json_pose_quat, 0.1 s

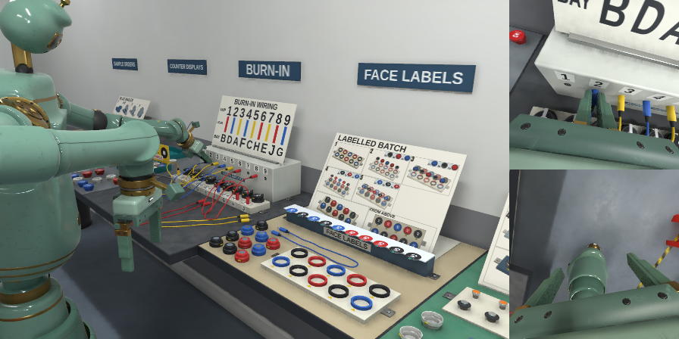R 284 -369 157, -1 0 -100, -54 -84 0, 110. L 638 496 93, 66 25 -71, 35 -94 0, 11. Base. Camera 228 -1131 528, 34 90 -28, 93 -36 -1
{"right": {"position": [0.284, -0.369, 0.157], "rotation": [0.001, -0.960, 0.279, 0.005], "gripper": 0.110}, "left": {"position": [0.638, 0.496, 0.093], "rotation": [0.068, -0.909, -0.164, -0.377], "gripper": 0.011}, "base": [0.000, 0.000, 0.000]}

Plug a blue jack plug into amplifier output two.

{"left": {"position": [0.638, 0.495, 0.093], "gripper": 0.026}}
